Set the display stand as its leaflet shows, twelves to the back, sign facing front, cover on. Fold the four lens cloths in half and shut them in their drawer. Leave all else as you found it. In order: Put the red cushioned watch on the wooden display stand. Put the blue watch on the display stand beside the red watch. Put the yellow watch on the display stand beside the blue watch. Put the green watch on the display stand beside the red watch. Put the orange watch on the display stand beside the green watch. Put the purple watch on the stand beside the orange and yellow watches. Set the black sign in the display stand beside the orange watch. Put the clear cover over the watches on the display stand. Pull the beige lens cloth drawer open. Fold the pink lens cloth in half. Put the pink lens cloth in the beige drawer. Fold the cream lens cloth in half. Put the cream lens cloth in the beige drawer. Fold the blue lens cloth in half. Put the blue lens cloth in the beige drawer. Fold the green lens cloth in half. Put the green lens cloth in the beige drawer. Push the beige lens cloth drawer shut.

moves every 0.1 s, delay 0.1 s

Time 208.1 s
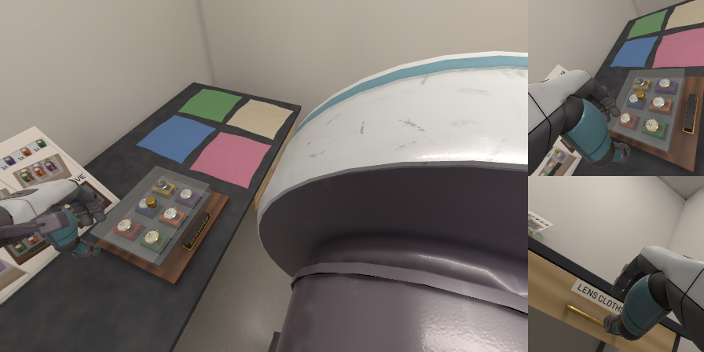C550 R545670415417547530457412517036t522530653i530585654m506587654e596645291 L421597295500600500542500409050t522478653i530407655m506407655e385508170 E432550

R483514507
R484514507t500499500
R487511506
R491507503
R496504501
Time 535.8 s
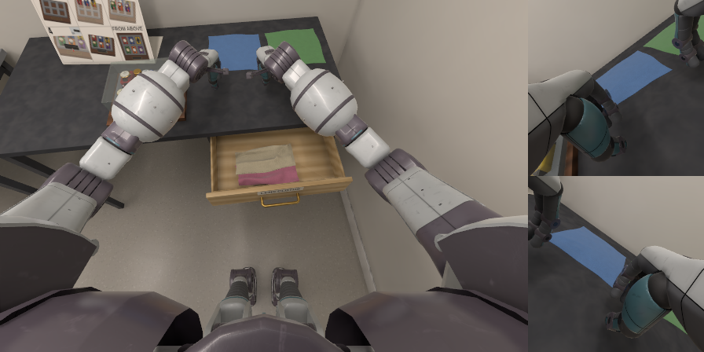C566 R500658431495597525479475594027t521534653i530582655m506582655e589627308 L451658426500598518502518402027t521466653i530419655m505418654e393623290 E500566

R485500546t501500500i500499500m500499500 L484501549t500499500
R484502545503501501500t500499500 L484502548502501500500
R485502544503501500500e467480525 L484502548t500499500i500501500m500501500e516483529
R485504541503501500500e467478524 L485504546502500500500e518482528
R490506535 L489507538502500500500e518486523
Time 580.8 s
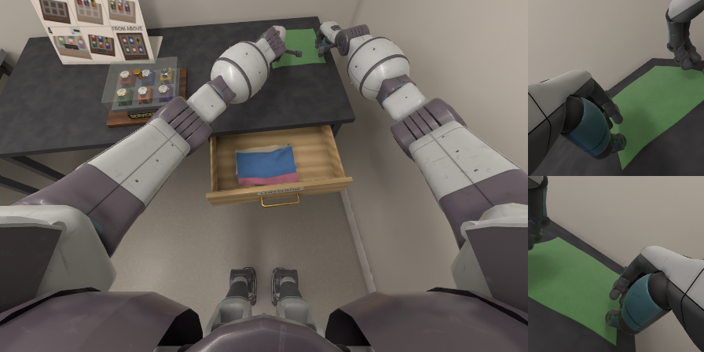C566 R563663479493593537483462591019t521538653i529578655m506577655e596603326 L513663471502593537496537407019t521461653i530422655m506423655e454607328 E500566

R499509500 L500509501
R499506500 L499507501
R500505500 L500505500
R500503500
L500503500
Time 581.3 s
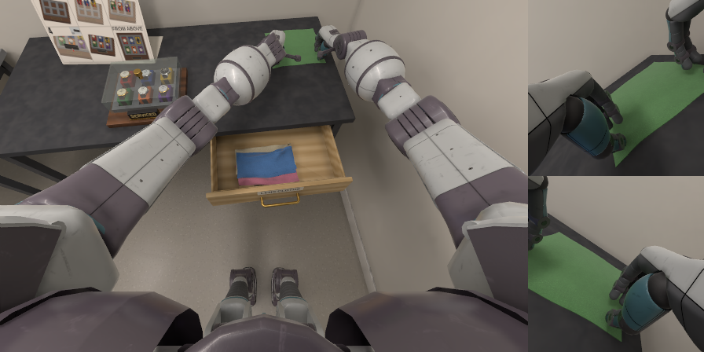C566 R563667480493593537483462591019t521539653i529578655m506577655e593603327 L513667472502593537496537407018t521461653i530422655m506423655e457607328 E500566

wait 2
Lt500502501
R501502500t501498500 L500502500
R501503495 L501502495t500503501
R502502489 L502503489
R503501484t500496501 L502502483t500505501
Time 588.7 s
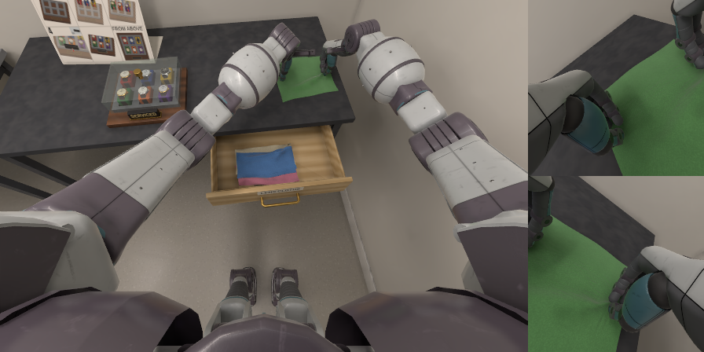C566 R568670452500600500479500598000t523551649i530570652m506575653e607606319 L519669445500600500508499400004t522449650i530428653m506422653e455614323 E500566

Rt499499501i500500501 Lt499514504i500494502m500500501
Rt499497502i500501501m500500501 Lm500500502
Rt499495502i500502501 Li500495502
Rt499495502 Li500497501m500499501
Rt499495502 Lt500504501i500498501
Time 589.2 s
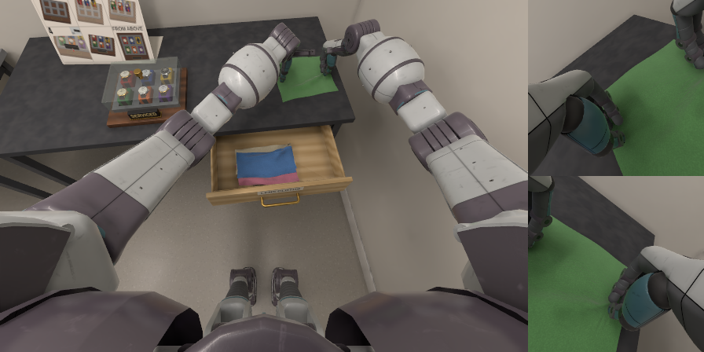C566 R568669452500600500479500598001t523550651i530570653m506573653e607606319 L519669445500600500508500400013t522458653i530425654m506425654e455614323 E500566

Lt500504501i500498501m500498501
Ri500501501 L500502501503500501500t500506501i500495501m500496501
Rt499497501 L500502501506500501500t500504501i500496501m500497501
L500502502506500500500t500507500i500495500m500494500
Rm500500501 L500502503504500500500t500504500i500501499m500500499
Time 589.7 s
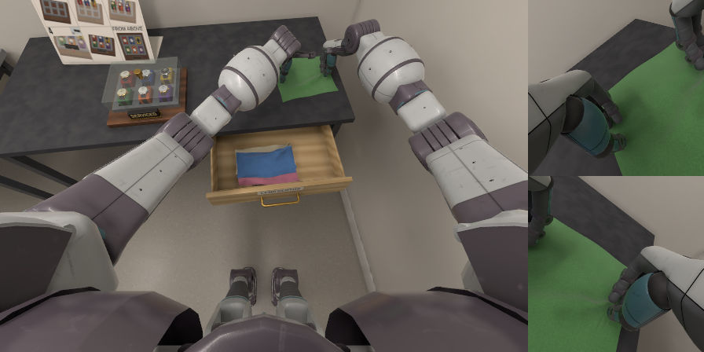C566 R568669452500600500479500598005t522547652i530571654m506573654e607606319 L519669445500600505507505400021t521462654i530421655m506421655e454615322 E500566

L500503504t500507500i500498499m500498499
L500502504i500499500
L500503505t500508500i500495500m500496500
L500502505500500500500t500510500i500494500m500494500
R501503500500500500500 L500502505
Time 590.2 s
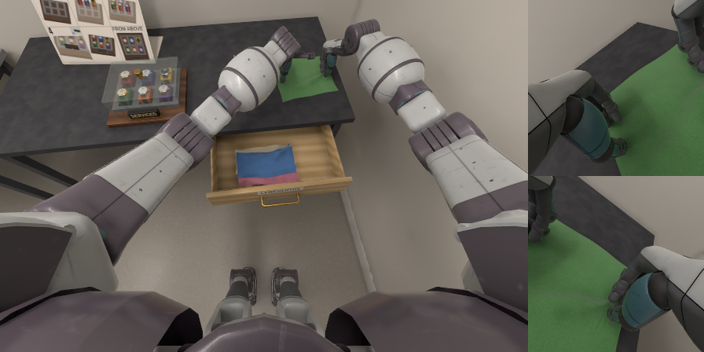C566 R568669452500600500479500598006t522546653i530572654m506573654e607606319 L519669447500600506507506400032t521470653i530417654m506417654e454615322 E500566

L500502506t500507500
L499502507
L499502508
L499502508t500500501
L499502508t500496500
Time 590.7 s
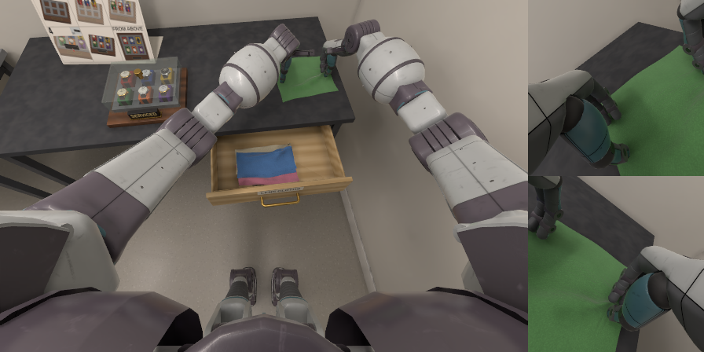C566 R568669452500600500479500598006t522546653i530572654m506573654e608606319 L518668450500600506507506400046t521480653i530413654m506413654e456613324 E500566

R500500500t500497500i500501500 L498503508t501492500
R500497501499500499500 L499503508t500490500
R500495502499499499500t500494500i500505500m500503500 L499499506500500500500t500489500
R499495503499498500500t500498501i500502500m500501500 L499495504t500494499
R500497502t500496501i500504500m500504500 L500493499499500500500t500497499i500499500m500499500
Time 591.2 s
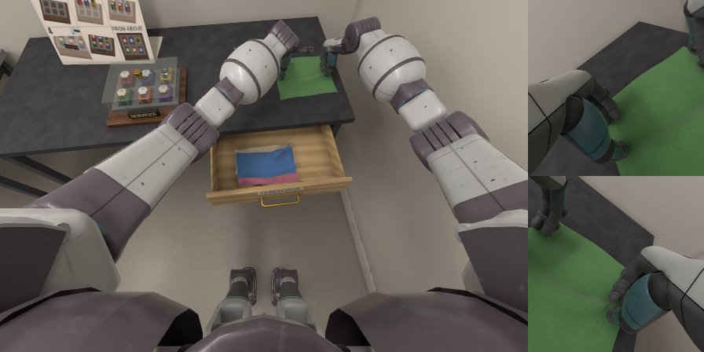C566 R568668452501600499478501597013t521541653i530575654m506575655e607605319 L517668452500600505508505400039t521472654i530413654m506413654e458610325 E500566

R500499501500498500500t500499500i500501500m500501500 L501493492497500500500t500501500m500498500
R500500500500498500500t500495500i500505500m500505500 L502497488496500500500t500502500i500497500m500497500e495500500
R500501501500498500500t500499500i500501500m500501500e501496502 L502501488497500500500i500498500m500498500
R500502502500498500500t500497500i500503500m500503500 L501503491498500500500t500503500i500497500m500498500
Rt500499500i500501500m500501500 L500504494498500500500
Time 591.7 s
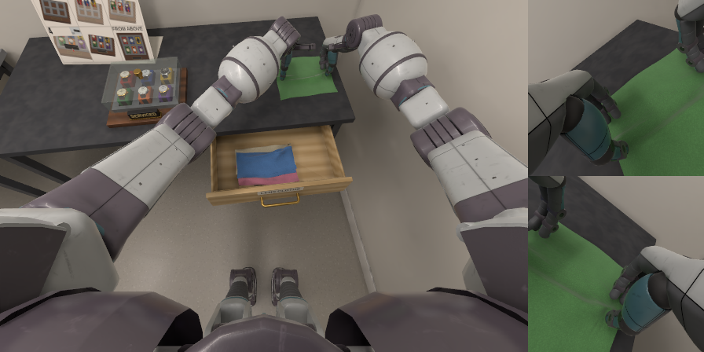C566 R568667453501600499474501597020t521538653i530578654m506579655e607604320 L518666448500600501508501400043t521473653i530411654m506410654e456610325 E500566

R499503500t500496500i500504500m500504500 L500505496
Rt500493500i500507500m500507500 L500505498
R500502500t500491500i500509500m500509500
hold
Rm500503500
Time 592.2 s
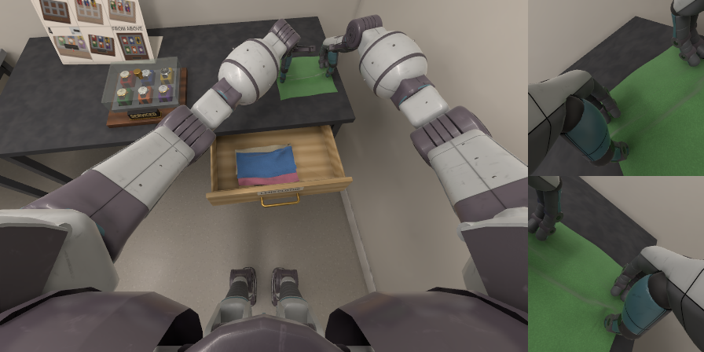C566 R568667453500600499474501596038t521529653i530587654m506588655e607603321 L518667447500600499508500400045t521475653i530409654m506409654e455611325 E500566

hold
R500501499
hold
L500501499
hold
L500502499
hold
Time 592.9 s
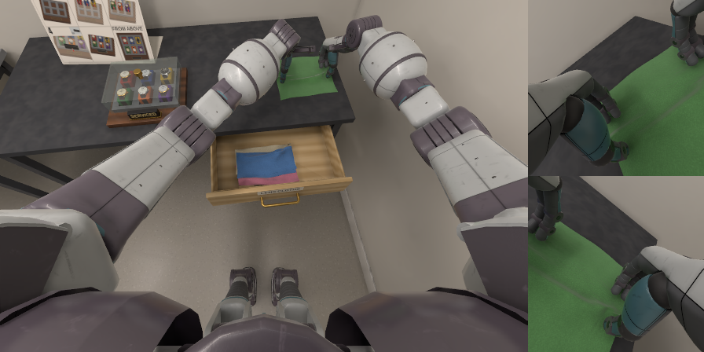C566 R568668453500600499474501596041t521527653i530589654m506589655e607604320 L518667446500600499508499400045t521475653i530409654m506409654e455612324 E500566

L500501500
hold
Rt500497500i500502500m500502500 Lt500503500i500498500m500497500
R500499500500501500500i500503500m500503500 L500500499
R500499499500502500500i500502500m500502500 L500500498i500498500
Rt500496500i500504500m500504500 L500501498t500503500i500497500m500497500
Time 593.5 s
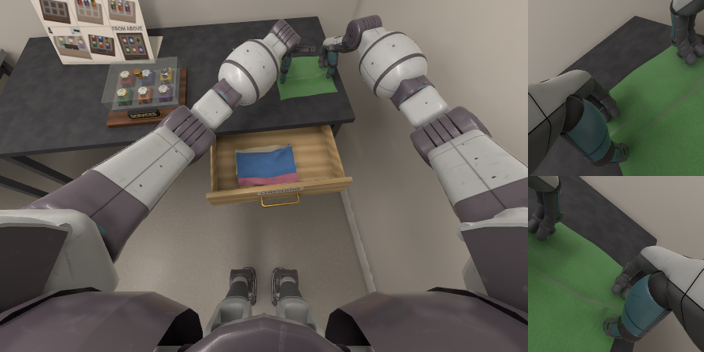C566 R568667453500600499474501597046t521525653i530591654m506591655e607604320 L518667446500600499508499400050t521477653i530407654m506407654e455612324 E500566

Rt501498500i500502500m500502500 L500501498
R500501499t501495500i500504500m500505500 L500501498t500504500i500496500m500496500
Rt500498500i500501500m500501500 L500501499t500502500i500498500m500498500
R500502499t500495500i500504500m500504500 L500502499t500504500i500496500m500496500
R500502500t500495500i500505500m500504500 L501502499
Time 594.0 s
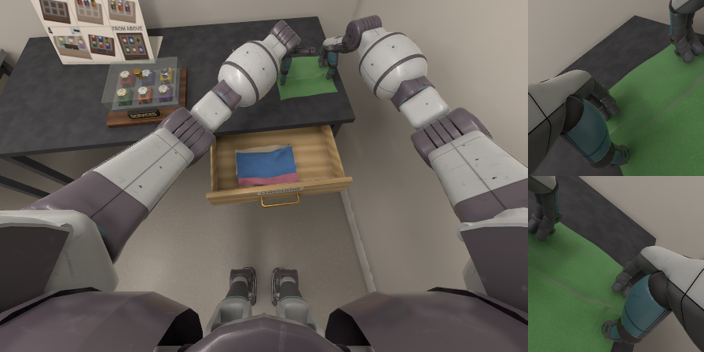C566 R568667453500600499475501597054t521521653i530595654m506596655e608604320 L518668445500600499508499400058t521481653i530403654m506403654e455613324 E500566

R499503500 L501503499
R499504500 L500503499
R500505500 L500503500
R501504500 L500503500
R500502500
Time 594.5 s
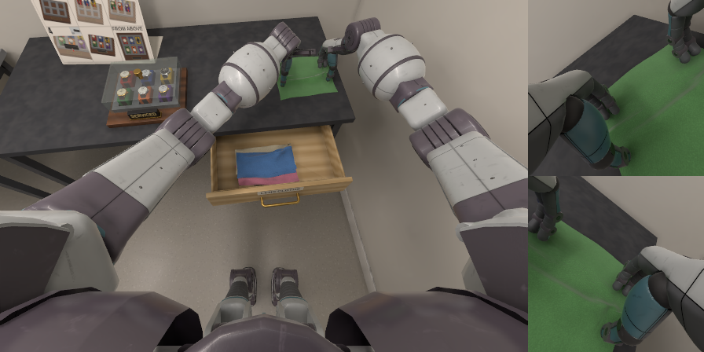C566 R568669453500600499475501597063t521516653i530600654m506600655e607604320 L519669445500600500508500400063t521484653i530400654m506400654e455613324 E500566

Rm500501500
Rt500501500i500499500m500499500 Lt501499500i500501500m500501500
R500502500500500500500i500498500 Lm500502500
Rt500502500i500499500 Lt501498500m500501500
Lt501499500m500500501
Rt501509500i500495500m500497500 Lt501493500i500504500m500502500
Rt501516498i500490499m500494499 Lt501486499i499509499m500505499
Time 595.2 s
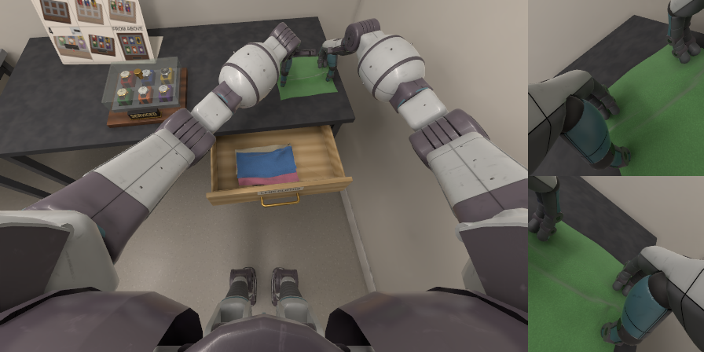C566 R568669453500600500475500597062t521517653i530600654m506600655e607605320 L519669445500600500507500400062t521483653i530401654m506400654e455613324 E500566

Rt501520497i500487498m500493498 Lt501480498i499512499m500507499
Rt501517497i500488498m500492498 Lt501483497i500511498m500509499
Rt500507499i500492499m500494499 Lt501491498i500508499m500508499
Rt500500501i500496500m500497500 Lt500498500i500503500m500507500
Rt499494502i500500501m500501501 Lt499505501i500497501m500503500
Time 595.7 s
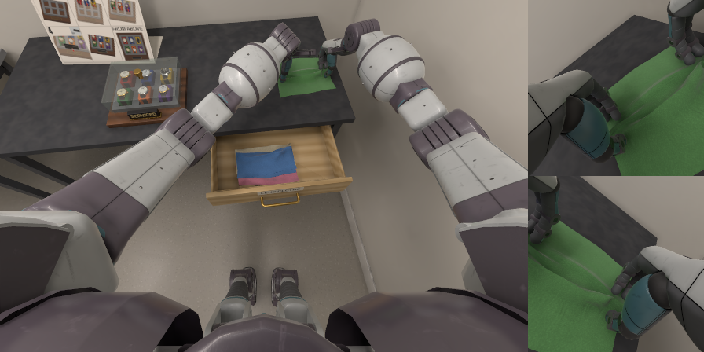C566 R568669453500600500475500597031t522537651i530588653m506589653e607605320 L519669445500600500507500400030t523462650i530416653m506407653e455613323 E500566

Rt499489502i500503501m500503502 Lt499512502i500493501m500500501
Rt499487501i500505501m500504501 Lt499514502i500492501m500499501
Rt500489501i500505501 Li500493501
Rt500492501i500505501 Lt500507501i500495501
Rt500494501i500505501 Lt500505501i500498501
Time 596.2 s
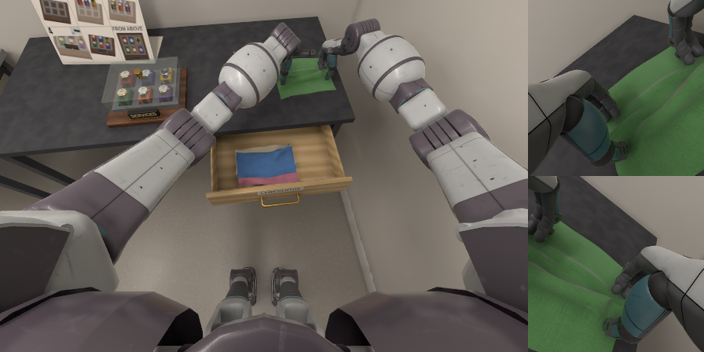C566 R568669453500600500475500597047t521524653i530591654m506593654e607605320 L519669445500600500508500400048t521475653i530407654m506407654e455613324 E500566

hold
Rt500501500i500501500m500498500 Lt500500501i500501499
Rt500506499i500498499m500499500 Lt500495499i500503499m500501500
Rt501511499i500495499m500498500 Lt500491499i500505499m500502500
Rt501515498i500492499m500498500 Li500505500
Rt501517497i500490499m500496499 Lt501490498i500506499m500504499
Rt501513497i500491499m500495499 Lt501489498i500507499m500506499
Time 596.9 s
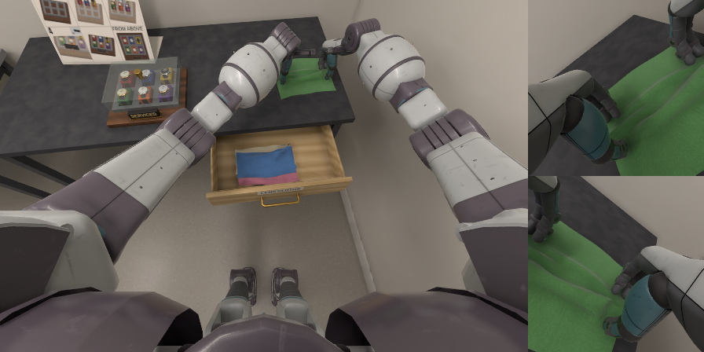C566 R568669453500600500475500597040t522529653i530588654m506591654e607605320 L519669445500600500508500400040t521470653i530411654m506407654e455613324 E500566

Rt500505499i500494499 Li500506499m500506499
Rt500499501i500497500m500497500 Lm500505500
Rt499497502 Lt500499500i500502500m500504500
Rt499497502m500499501 Lt499501500m500504500
Rm500499501 Lt499501501
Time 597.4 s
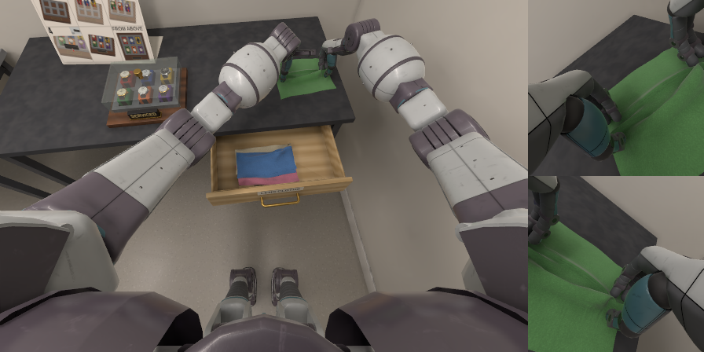C566 R568669453500600500475500597025t522539651i530582654m506586653e607605320 L519669445500600500507500400023t523459651i530418653m506412654e455613324 E500566

Lt500499500i500501500m500504500
Ri500498500m500498500 Lt500498500i500502500
Rt499499500 Lt501493498i500505499m500505499
Ri500498500m500498500 Lt501493498i500506499
Rt500505499i500495499m500497499 Lt501491498i500507499m500505499
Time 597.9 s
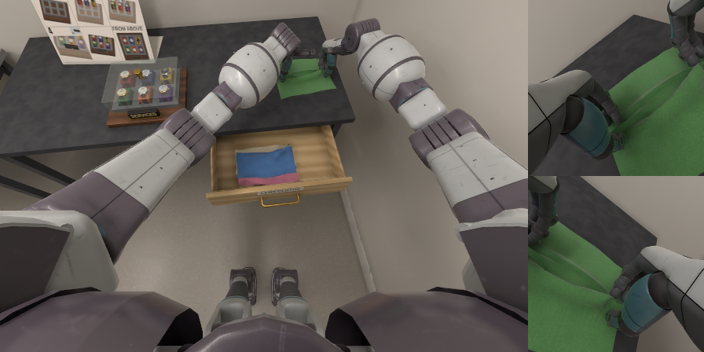C566 R568669453500600500475500597023t522539652i530580654m506584654e607605320 L519669445500600500508500400018t522457651i530421653m506417653e455613323 E500566

Rt500509498i500492498m500496499 L500501500
Lt498513504i500495502m500499502
Rt500503499i500496500m500498500 Li500492502
Rt500498501i500500501 Li500491503
Rt500496502i500501501m500500501 Lt500506501i500493502m500498501
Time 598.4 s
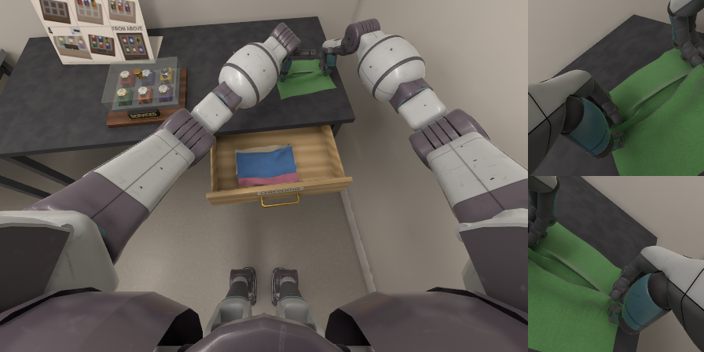C566 R568669453500600500475500597010t522546650i530574653m506580653e607605320 L519669445500600500508500400018t522460652i530422654m506420654e455613323 E500566

Rt500496502i500502501 Lt500505501m500498501
Ri500500501m500499501 Li500494501
Rm500499500 Lm500498500
Rm500499500 L499503501
Rm500499500 Li501495501
Rt500498500
Li501496501m500501500
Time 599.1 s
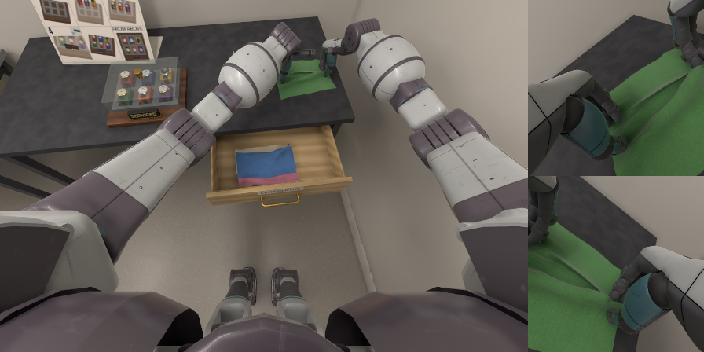C566 R568669453500600500475500597014t522542652i530575654m506579654e607605320 L519669445500600500508500400027t522466653i530418655m506418654e455613324 E500566

Ri500501500 L500500501t499502500
Rt500498501 L500497501t499503500i500495501m500499500
L500495501t499506500i500491500m500496500
L500494500t500500499i499498500m500499500
L500495498t500501500i500500499m500497500
L501497498i500503499
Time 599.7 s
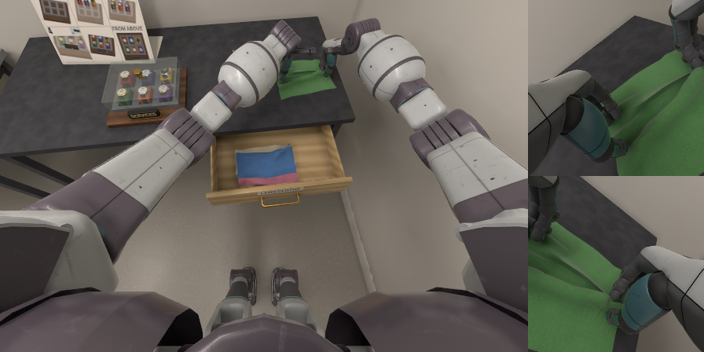C566 R568669453500600500475500597015t522541653i530575654m506578654e607605320 L519667445500600499508499400036t521470653i530411655m506416654e455613324 E500566

L501500499t500504500i500498499m500495500
Lt500507500i500494500m500493500
L500503500t500510500i500491500m500491500
L500505499m500493500
L500506499
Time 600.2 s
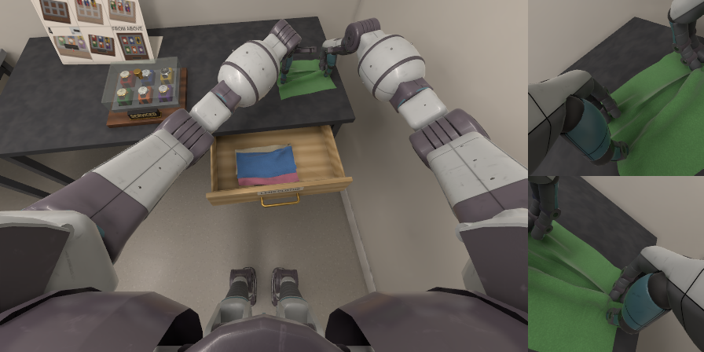C566 R568669453500600500475500597015t522542653i530575654m506578654e607605320 L519667444500600499508499400048t521476653i530408655m506408655e454613323 E500566

L500506500
L500505501
L500504500
hold
L500502500
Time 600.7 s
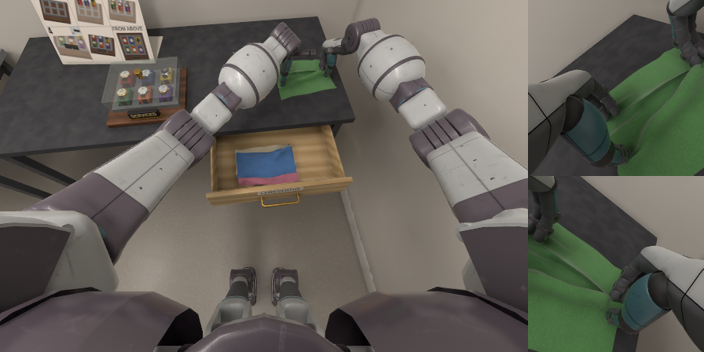C566 R568669453500600500475500597015t522542653i530575654m506578654e607605320 L519669444500600499508499400055t521480653i530404654m506404654e455614323 E500566

Lt501500500
hold
Lt501498500m500501500
L500502500t500497500i500501500
Lt501492499i500504500m500502500
Lt501488498i500507499m500504499
Lt501487498i500508499m500505499
L500502500t500488498i500508499m500506499
Lt499506502i500498501m500500501
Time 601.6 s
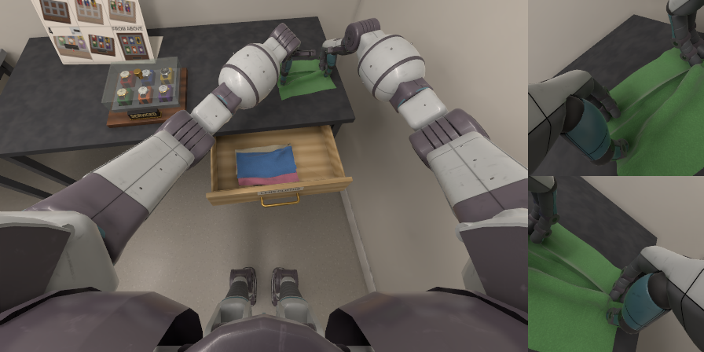C566 R568669453500600500475500597015t522542653i530575654m506578654e607605320 L519669444500600500508500400039t522469652i530411654m506406654e455614323 E500566

Li500496501m500502501
Lt499507502i500498501m500500501
Lm500503500
Lt500498500m500501500
Lt500494499i500504500m500502500
Lt500494499i500504499m500502500
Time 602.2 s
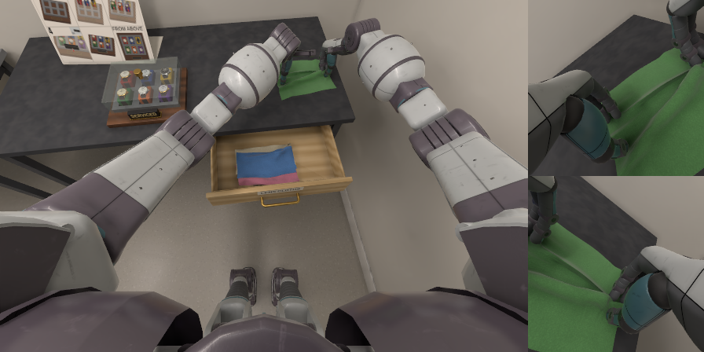C566 R568669453500600500475500597015t522542653i530575654m506578654e607605320 L519669444500600500508500400039t521470653i530411655m506409654e455614323 E500566

Lt501491498i500507498m500503499
Lt501493498i500507498m500503499
Lt501488497i500508499m500505499
Lt501488497i500507499m500505499
Lt501490498i499506499m500505499
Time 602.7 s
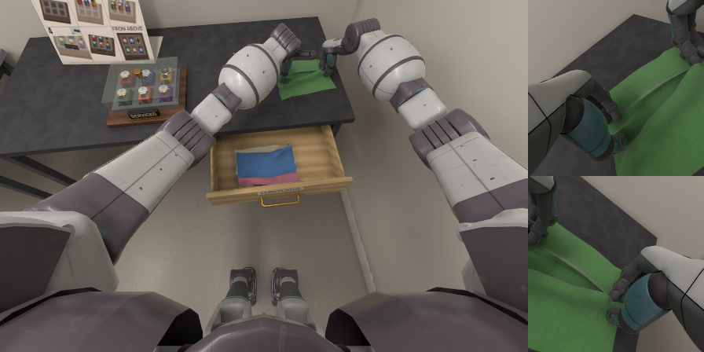C566 R568669453500600500475500597014t522542653i530575654m506578654e607605320 L519669444500600500508500400023t522459651i530419653m506412654e455614323 E500566

Lt500493499i499505499m500505499
Li500504499
Lt500496500i500504500m500504500
Ri500501500 Lt500497499i500504500m500504500
Rt499496500i500502500m500501500 Lt500498500i500503500
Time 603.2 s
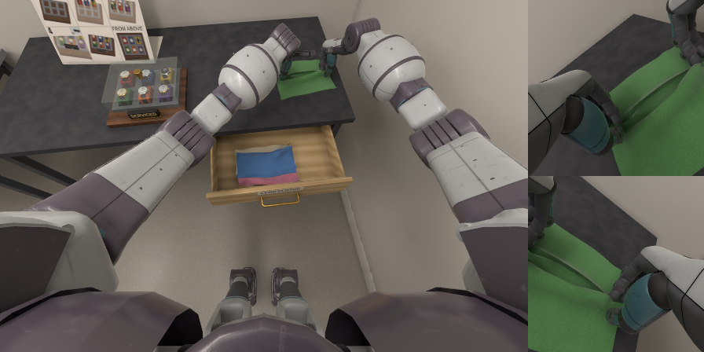C566 R568669453500600500475500597015t522542653i530575654m506578654e607605320 L519669444500600499508499400005t523448649i530427652m506419653e455614323 E500566

Rt499495500i500504500 Lt499501500i500501500
Rt499497500i500501500m500499500 Lt499503502i500499501m500500501
R500501500t500497501i500502501m500501501
Rt500502500i500498500m500499500 L500500500t500503502
Rt501508498i500495498m500498499 Lt500503501m500501501
Rt501511498i500493498m500497499 Lt500503501i500499501
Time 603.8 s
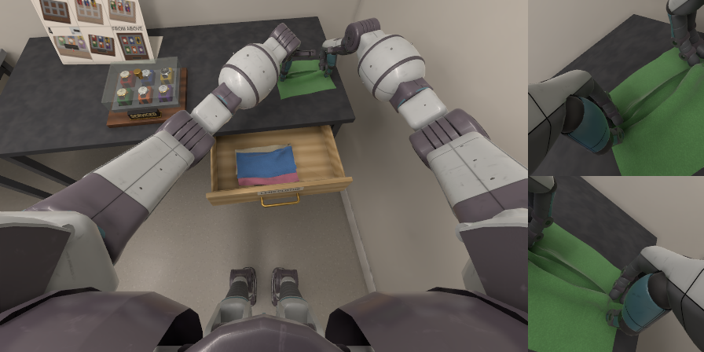C566 R568669453500600500475500597018t521540653i530578654m506578654e607605320 L519669444500600499508499400006t522451651i529427653m506422653e455614323 E500566

Rt501512497i500492498m500496499
R500500500t501511496i500493498m500496498
Rt501510497i499493498m500496499 Lt500498500i500502500m500501500
Ri499494498m500496499 Lt500494498i500504498m500503499
L500500500t501488496i500508497m500504498
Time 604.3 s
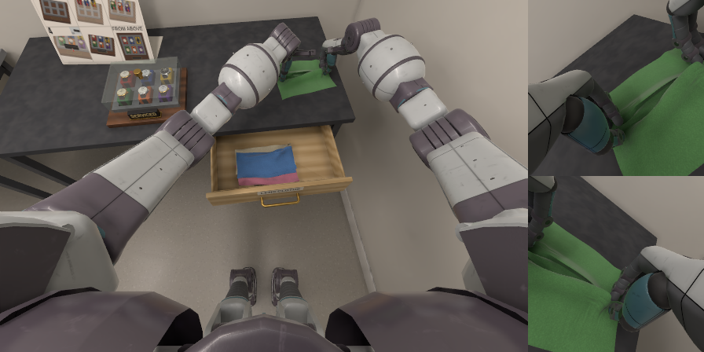C566 R568669453500600500475500597001t522551650i530571653m506574653e607605320 L519669444500600499508499400008t522453652i529427654m506423654e455614323 E500566

Rt501509497i500493498m500496499 Lt501487495i500508497m500505498
Ri500492498 Li500507498
hold
R500501500t501510497 Lt501490497
Ri500492497m501496499
Rt502511496 Li500508497m500501500
Ri500491497 Lt501490496
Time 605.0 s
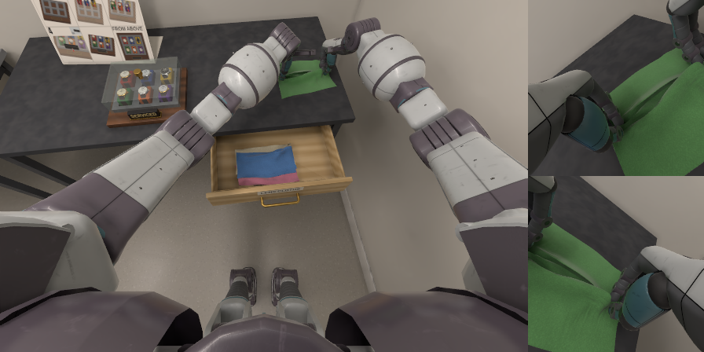C566 R568669453500600500475500597000t522551651i530570653m506572653e607605320 L519669444500600499508499400000t522447651i530429653m506428652e455614323 E500566

Li500509497
Lt501489496m500501500
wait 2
R500498500 L500497500m500501500
R500494500 L500493500i499510497
R500491500 L500491500
R500490500 L500491500t501489496
R500491500 L500492500m500501500
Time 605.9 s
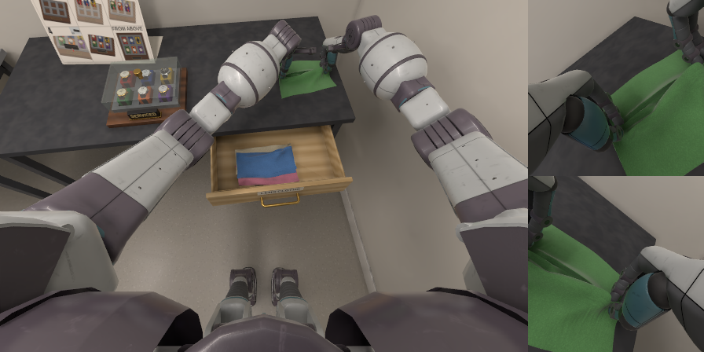C566 R568667453500600500475500597000t522551651i530570653m506571653e608604320 L519666444500600500508500400000t522447651i530429654m506430652e454613323 E500566

R500492500 L500491500
R500492500 L500491500t501488496
R500492500 L500492500
Li500511497m500501500
R500498500 Lt502488495i500511496
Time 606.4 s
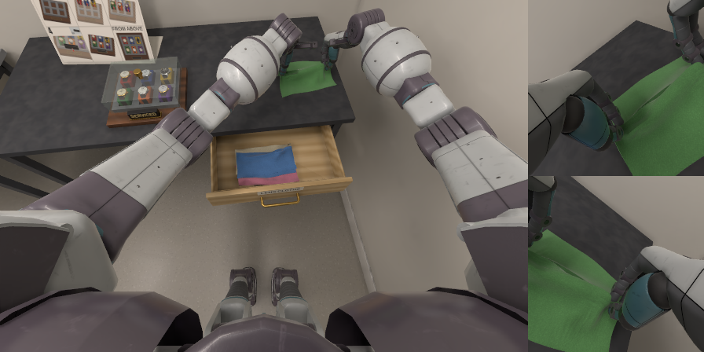C566 R568662453500600500475500597000t522551651i530570653m506571653e609603320 L519662444500600499508499400000t522447651i530429654m506431652e454613324 E500566

hold
Lt501487495i499511496m500501500
hold
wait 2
L500502501
L500504502
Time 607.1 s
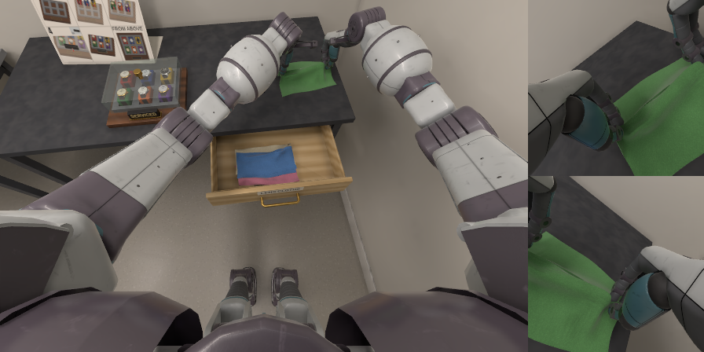C566 R568662453500600500475500597000t522551651i530570653m506571653e609603320 L519661444500600499508499400000t522447651i530429654m506432652e454612324 E500566

L500504501t501493497i500508497m500499500
L500503500t500502500i500503499m500497501
L500502500t500512502i500496501m500493502
L500502500t500509502i500498501m500496502
L500503500t500511502i500494501m500495501
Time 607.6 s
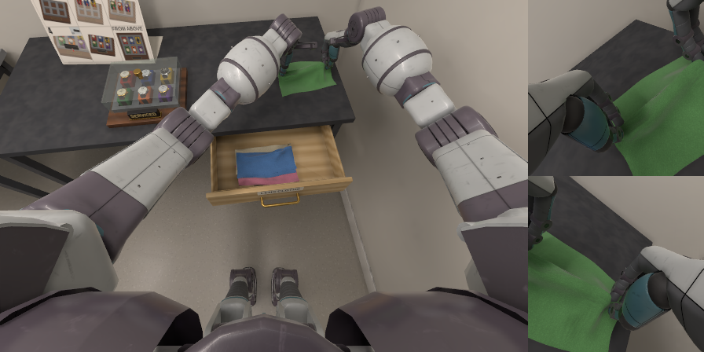C566 R568662453500600500475500597000t522551651i530570653m506571653e609603320 L519663444500600499508499400001t521451652i530430654m506429653e454612324 E500566

L500504500t500503500i500498500m500499500
L500505500t500504500i500496500m500496500
L500506500t500506500i500494500m500494500
L500506500t500509500i500491500m500491500
L500506500t500511500i500489500m500490500
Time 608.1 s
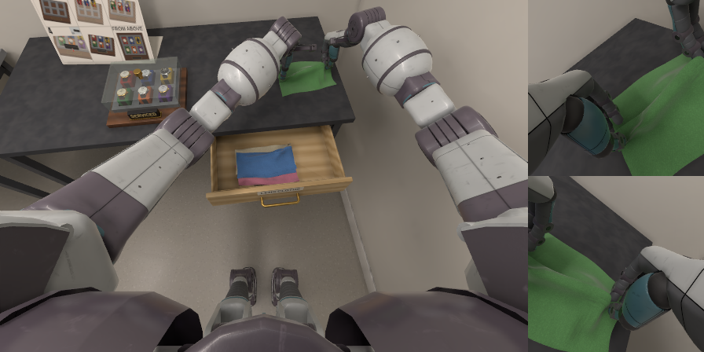C566 R568662453500600500475500597000t522551651i530570653m506571653e609603320 L519665444500600499508499400019t521461653i530423655m506422654e455613323 E500566

L500506500t500509500i500491500m500491500
L500507500m500495500
L500506500
L500504500
hold
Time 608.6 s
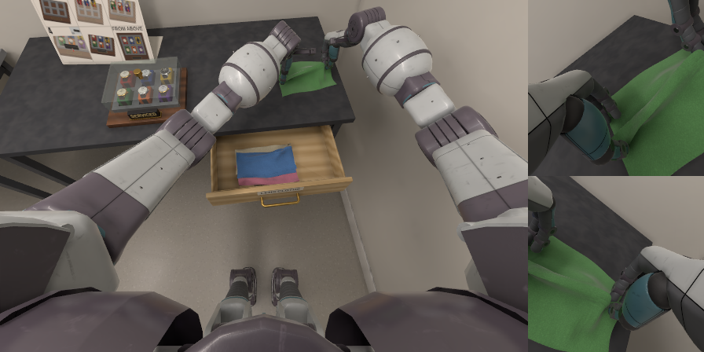C566 R568662453500600500475500597000t522551651i530570653m506571653e609603320 L519668445500600499508499400042t521473653i530411655m506411654e455613323 E500566

L500501499
hold
L500501500
hold
Lt500499500i500501500m500501500
L501500500
L503500499t500498500i500501500
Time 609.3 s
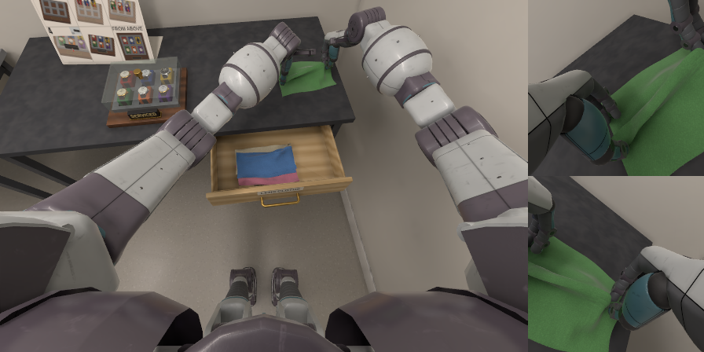C566 R568662453500600500475500597000t522551651i530570653m506571653e609603320 L519669445500600499508499400042t521473653i530411655m506411654e455614323 E500566

L504500499t500498500i500502500
L504501498t501493499i500505499m500502500
Lt501488498i500508498m500504499
L502501498t502482496i500512497m500506498
L501501498t501484496i500510498m500506498
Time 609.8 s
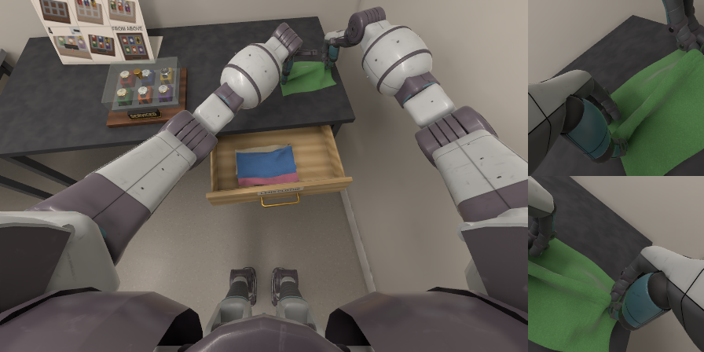C566 R568662453500600500475500597000t522551651i530570653m506571653e609603320 L520669444500600499508499400031t521467653i530416654m506414654e456614323 E500566

L501502497t501489497i500507499m500505499e496500500
L500501498i500504500m500504500
L500500498t500496499i500504499m500504500
L500500498t500498500
Lt500498500i500503499m500503500
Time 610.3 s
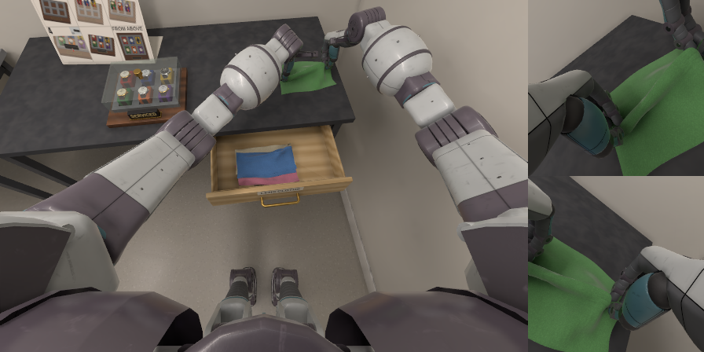C566 R568662453500600500475500597000t522551651i530570653m506571653e609603320 L521669443500600499508499400005t523450649i530427652m506422653e455614323 E500566

Lt500500501i500502501
Lt500498500i500503500m500502500
Lt500497500m500502500
Lt500495499i500504499m500503500
hold
